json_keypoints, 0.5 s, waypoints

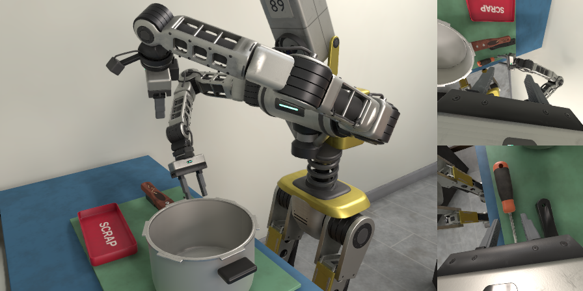R 317 -188 66, -2 50 -87, 100 2 0, 45. L 470 -47 421, -18 -55 -82, -25 -78 57, 65. Base. Camera 766 728 611, -47 -81 -35, -86 52 -3
{"right": {"points": [319.3, -248.1, 170.3, 284.9, -189.2, 66.3, 349.9, -187.6, 66.0]}, "left": {"points": [491.0, 19.0, 519.3, 459.2, -79.7, 445.5, 480.7, -13.5, 396.6]}, "base": [0.0, 0.0, 0.000]}

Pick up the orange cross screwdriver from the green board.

{"right": {"points": [319.5, -248.0, 160.1, 284.9, -189.2, 56.2, 349.9, -187.5, 55.8]}}
